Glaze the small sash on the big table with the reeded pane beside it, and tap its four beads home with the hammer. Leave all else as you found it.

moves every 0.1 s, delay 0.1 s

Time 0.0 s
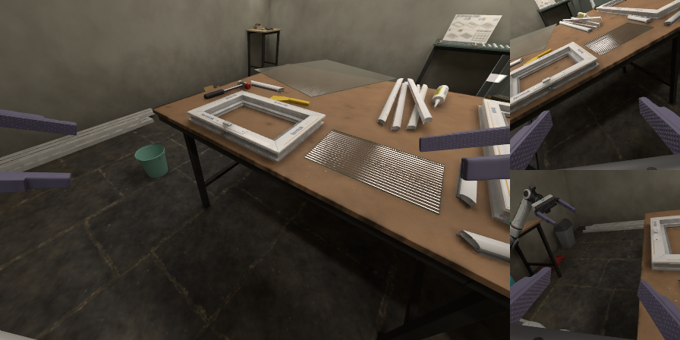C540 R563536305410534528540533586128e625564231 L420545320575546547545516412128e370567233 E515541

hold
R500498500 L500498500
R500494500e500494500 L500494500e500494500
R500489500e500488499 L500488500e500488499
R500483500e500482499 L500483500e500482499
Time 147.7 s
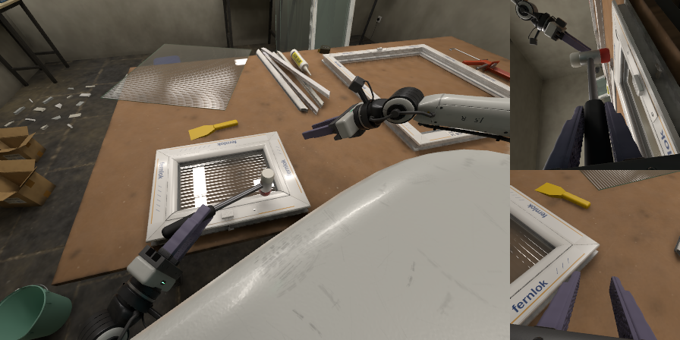C551 R545604376450570550571500571043e625533288 L472602304552498585497600503030e394582188 E466552

L499532499492499512500e519518482
L500524498495500509500e519517484
L501497499502500498500e495496505
L500479501505500491500e481483517
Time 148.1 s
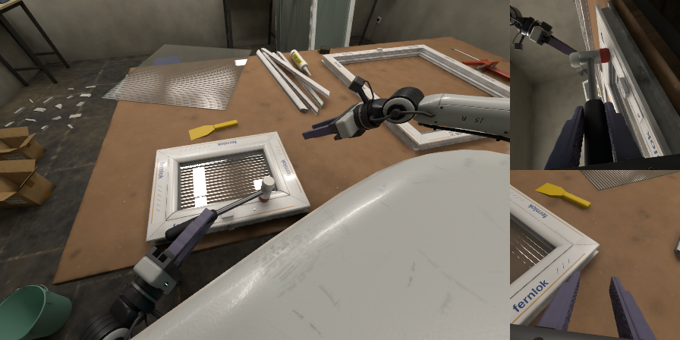C551 R545604376450570550571500571043e625533288 L472609303551507585490599498030e398585184 E466552

L499464504509500487500e482483519
L501476500507500490500e491491512
L501492500
hold
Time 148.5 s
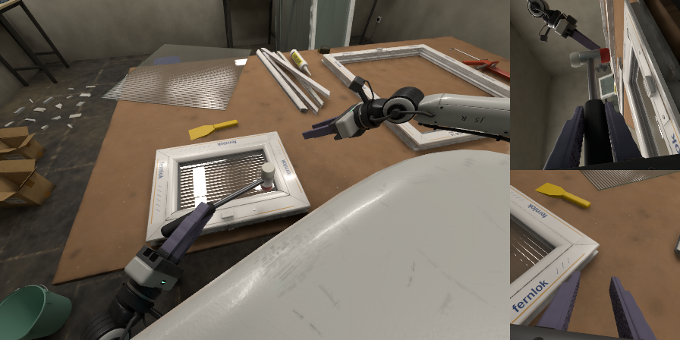C551 R545604376450570550571500570043e625533288 L472600304551496586500600505030e394581188 E466552

hold
R513500500500504500500 L505493507501502498500
R527500500500508500500 L511489515500504499500
R542500500500512500500 L517485525500505501500
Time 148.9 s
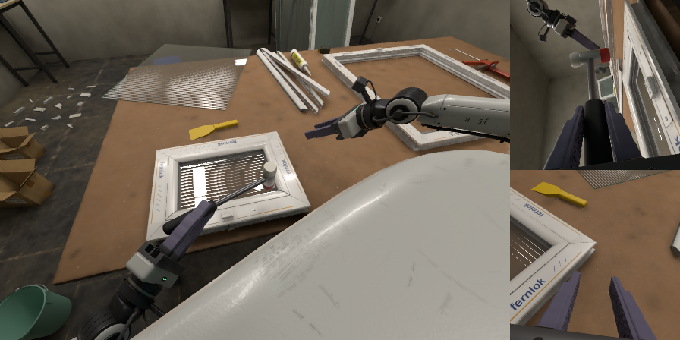C551 R553604376454570554576500565043e627533284 L475598308555498583499600503030e394581192 E466552

R552500501500515500500 L520484531499505502500
R555500501500515500500e506501468 L521484532499506501500
R552500500500514500500 L521486529499506500500
R541500500499512500500 L517490523500505500500
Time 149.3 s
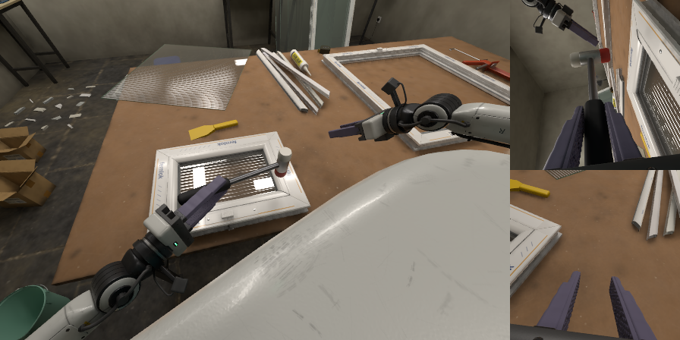C551 R573604377465570562587500549043e629533271 L482593321562503579495600501030e397583207 E466552

R528500500499508500500 L511493516500503500500
R514500500500504499500 L505497508
hold
hold
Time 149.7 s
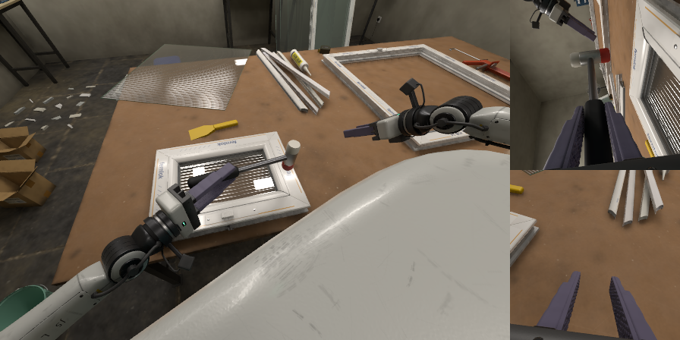C551 R581604377471571564591500542043e630532268 L485592325564505577493600500030e397581214 E466552

L501497499
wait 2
L502497500501500497500
hold
R500499500 L501498499
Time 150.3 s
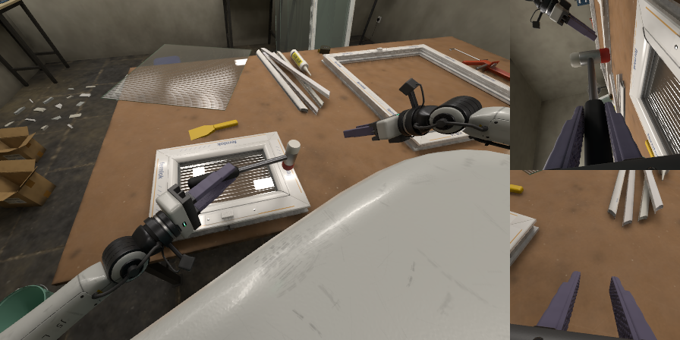C551 R580604377471571564591500542043e630532268 L485591325564504577494600500030e397581214 E466552

hold
hold
R500500500
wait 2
L501497500500499497500
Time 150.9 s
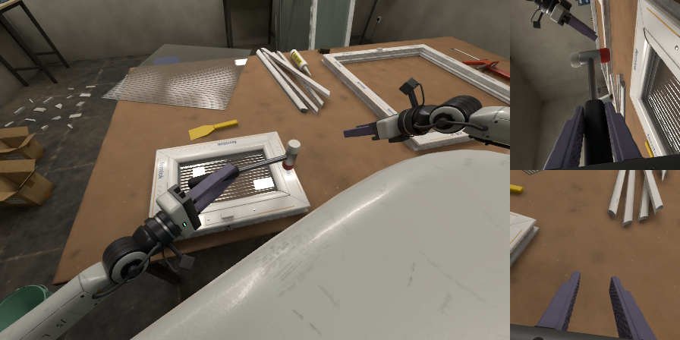C551 R580604377471571564591500542043e630532268 L485592325564504577494600500030e397581214 E466552

L499513498497500504500
L495541496492500518500
hold
L506481500505500489500
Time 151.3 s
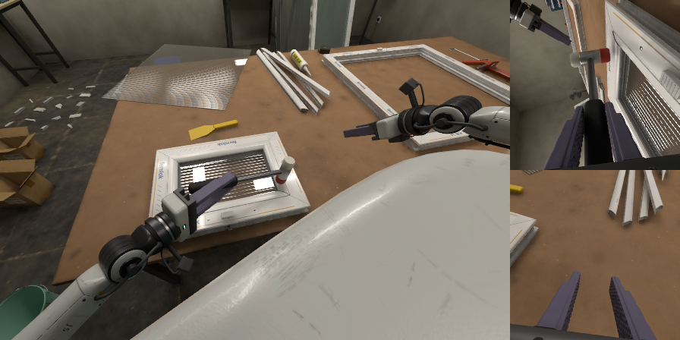C551 R580604377471571564591500542043e630532269 L484602324562521576478597492030e403589209 E466552

L503476502504500489500
L493515500496499508500
hold
L506480501506500490500
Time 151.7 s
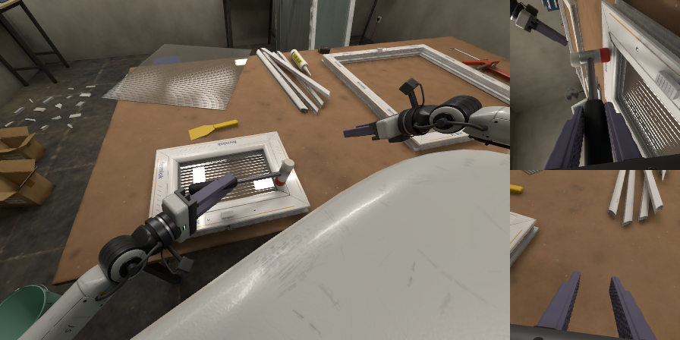C551 R580604377471571564591500542043e630532269 L484602324562521576478597491030e404589208 E466552

L504480502505500491500
L495514500497499508500
L495524497495500510500
L506478501506500489500
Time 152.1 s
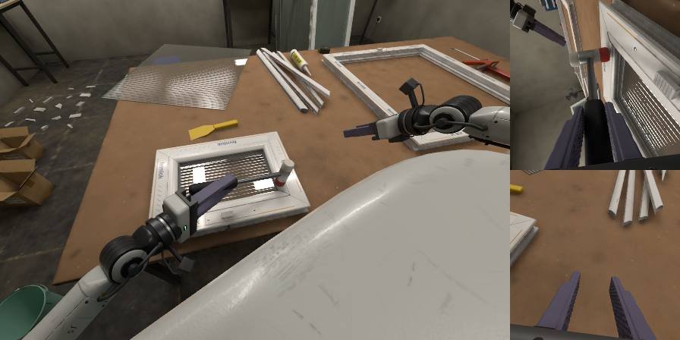C551 R580604377471571564591500542043e630532269 L484603324562520576479597492030e405590208 E466552

L506464508507501483500
L502468519506500487500
L492493525501499496500
L493496525
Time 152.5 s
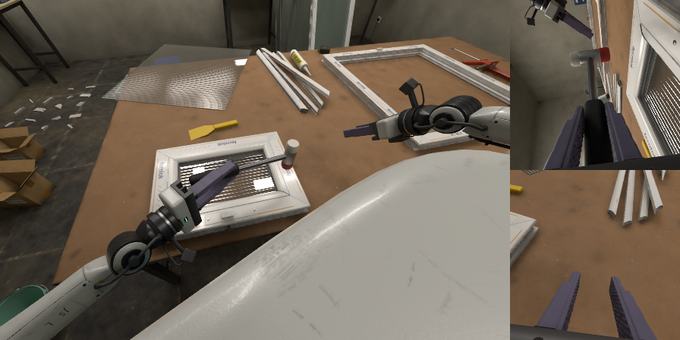C551 R580604377471571564591500542043e630532268 L485593331563506577493600498030e396575221 E466552

L493494525501500498500
L495495524501500497500
L494498523501500498500
L493518514497500508500
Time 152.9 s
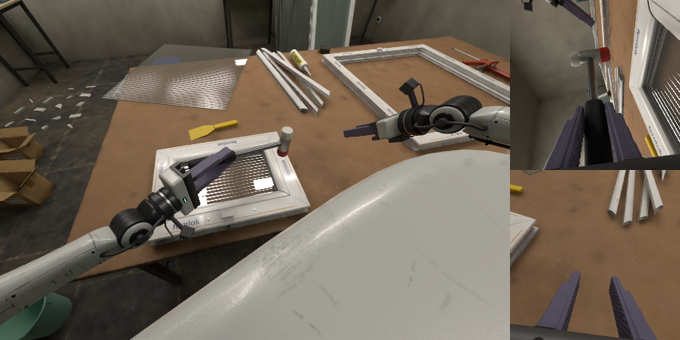C551 R580604377471571564591500542043e630532268 L482592342564505577494600498030e395563234 E466552

L492541502492500519500
L495527497495499511500
L504479500506499488500e500500500
L504476501505500488500e498491505
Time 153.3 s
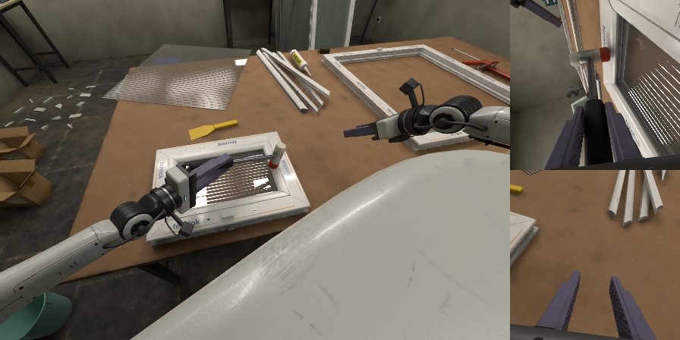C551 R580604377471571564591500542043e630532268 L480596343563511577487599496030e396566233 E466552

L499511498497501506500
L495529496494500513500
L503487500504500492500
L504479501505500489500
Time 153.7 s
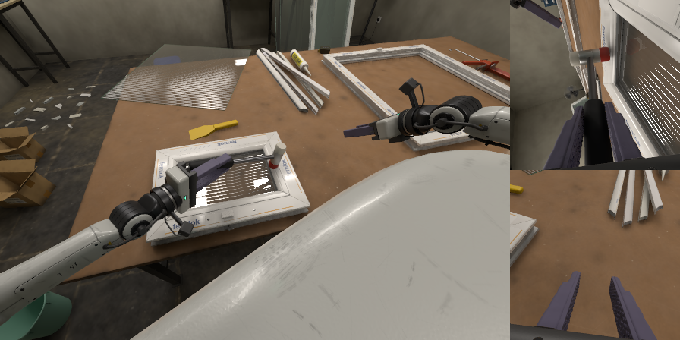C551 R580604377471571564591500542043e630532268 L480598343563513577485599495030e396566233 E466552

L498507501498500505500
L495528496494500512500
L501491499503500494500
L505467509507500484500e499480515
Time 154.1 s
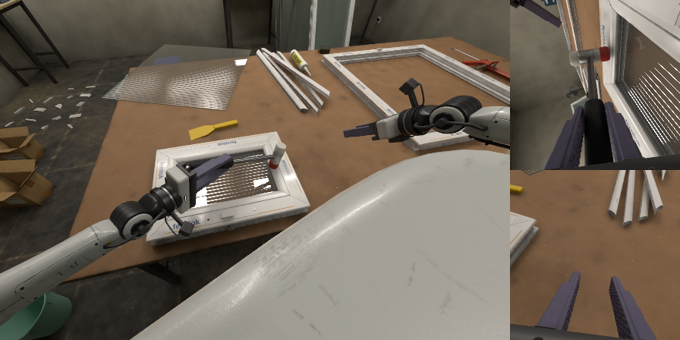C551 R580604377471571564591500542043e630532269 L480602342562518576481598492030e396565233 E466552

L499461538507500485500e511468536
L490483557503500492500e527464550
L485514546497500507500e524468537
L487542516491500520500
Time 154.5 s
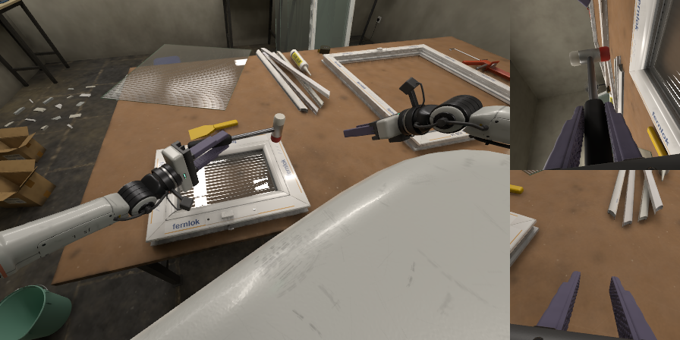C551 R580604377471571564591500542043e630532268 L477595360564511576488599496030e404551250 E466552

L495520500497499508500
L505471500507499485500
L502485501503499492500
L494525497495500512500
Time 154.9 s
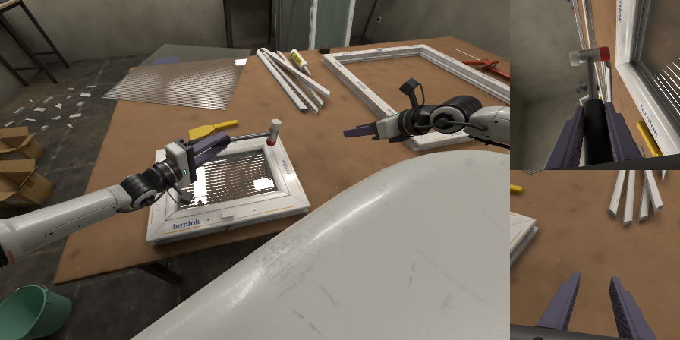C551 R580604377471571564591500542043e630532268 L476596361562513577486599495030e404551250 E466552

L497518497497500507500
L506473502506501487500
L503486501502501494500
L495524497495500511500
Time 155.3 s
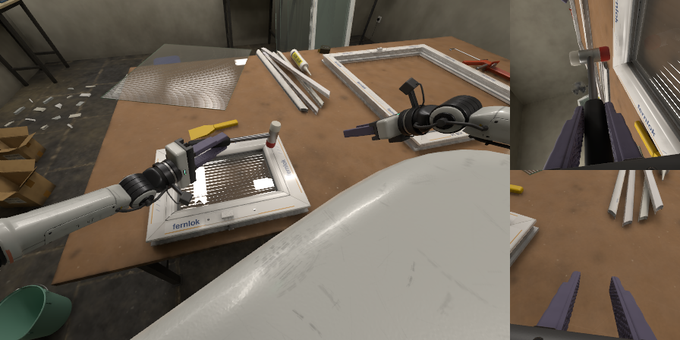C551 R580604377471571564591500542043e630532268 L476597361563515576484599493030e404550251 E466552

L497516498498500506500
L505473502506500486500
L507463503507500484500
L504478501
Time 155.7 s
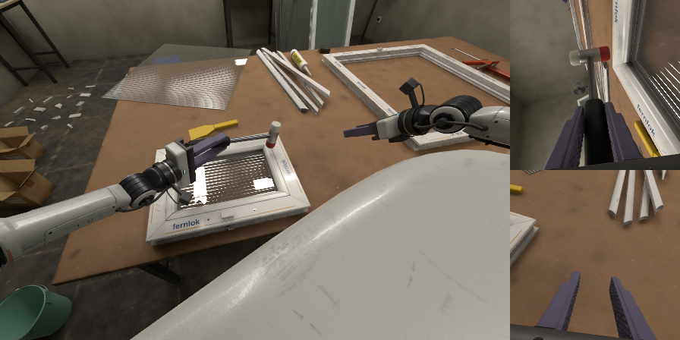C551 R580604377471571564591500542043e630532268 L477594361563509577490599496030e404552250 E466552

L500497499501500497500
hold
L500498500
L501498498
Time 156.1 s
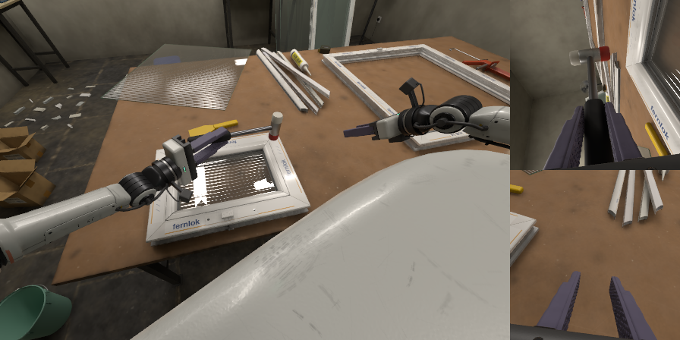C551 R580604377471571564591500542043e630532268 L477593361563509577491600496030e404552250 E466552

L507496476501499497500
L515493449502498494500
L512503447501498499500
L503523471497500510500
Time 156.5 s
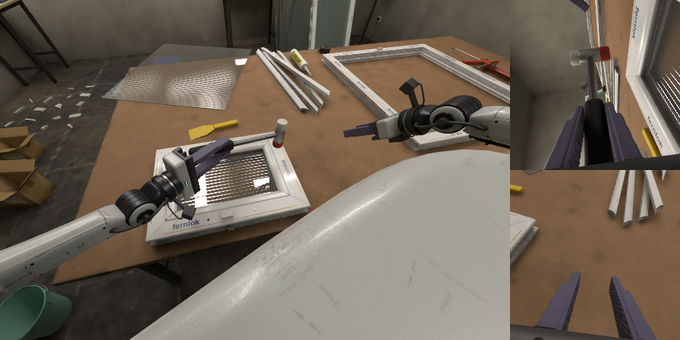C551 R580603377471571564591500542043e630532269 L481596344561512578488599494030e397566235 E466552

L497539491494501517500e514541476
L500513499499500505500e509519491
L505478500506500489500e492480511
L504465505507500486500e488468519
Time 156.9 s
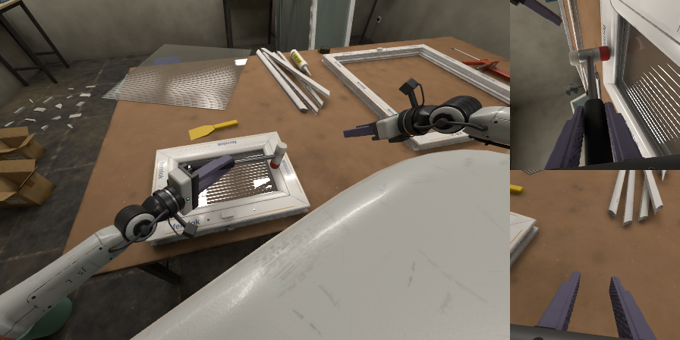C551 R580604377471571564591500542043e630532269 L480600343560516578483598492030e398572230 E466552

L503493500501501497500e498493504
L495533497493500515500e512529484
L495524497496500510500e509523487
L507480499506500489500e492482510
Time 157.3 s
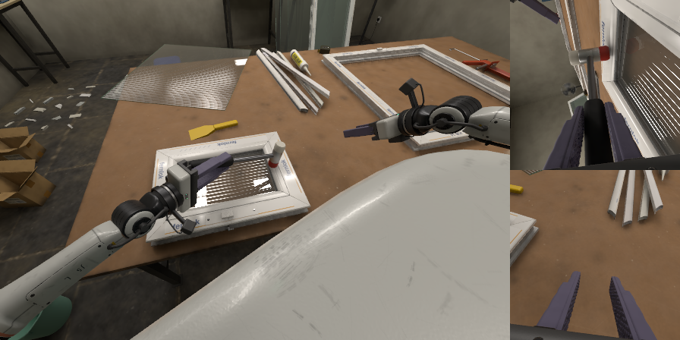C551 R580604377471571564591500542043e630532269 L480603343560521577478597491030e400576228 E466552

L503476503504500489500
L499506499498501505500e504508495
L495528496494500513500e512530483
L502490498503500493500e497494503
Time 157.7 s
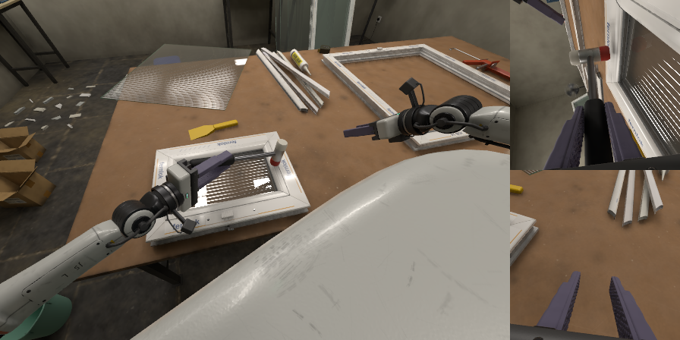C551 R580604377471571564591500542043e630532269 L480602343559522577477597490030e400576229 E466552

L507466497507500483500e488475511
L511464483507501485500e492497491
L509487469502499494500e505535463
L510493462502500496500
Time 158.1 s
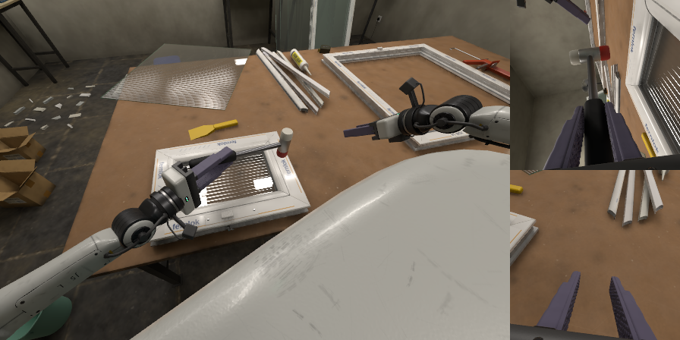C551 R580604377471571564591500542043e630532268 L483593336562508578492600496030e398577223 E466552

L510492464
L505512474499500506500e524534463
L497541486493500519500e522523479
L498520497497500508500e508507495
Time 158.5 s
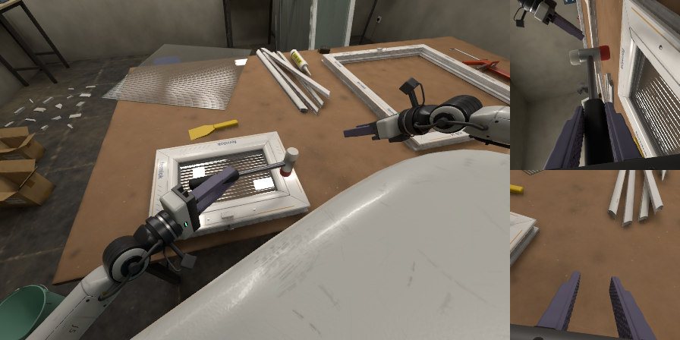C551 R580603377471571564591500542043e630532269 L484602325560522577477597490030e408593207 E466552

L507471503507500485500e491492505
L502480503505499491500e496496502
L494524498496499511500e508506497
L496522497496500509500e505505497
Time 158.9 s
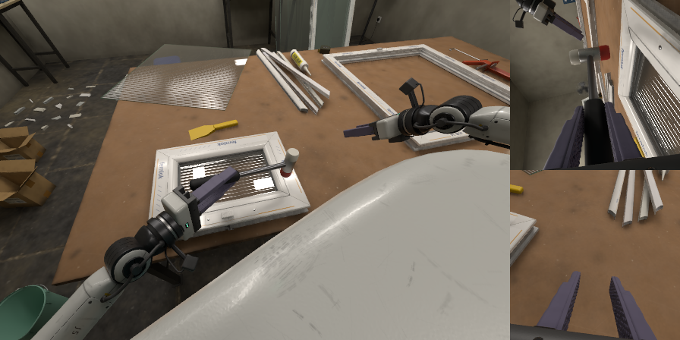C551 R580604377471571564591500542043e630532269 L484603325559522577477597490030e409593207 E466552

L507473502506500487500e493494504
L503483502503500492500
L494522498496500510500
L496520497497500508500
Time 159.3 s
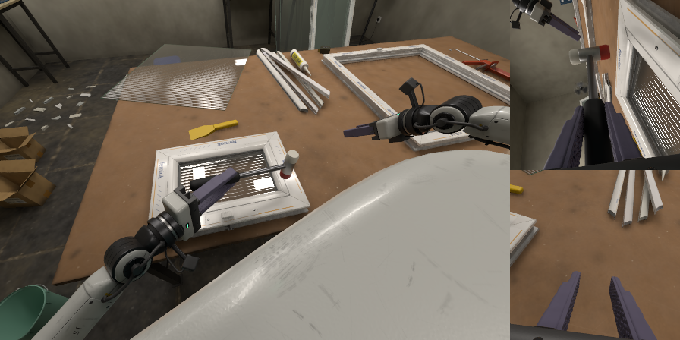C551 R580604377471571564591500542043e630532269 L484603325560521577477597491030e408593207 E466552

L507473501507500487500
L507463504507500483500
L502476503
hold
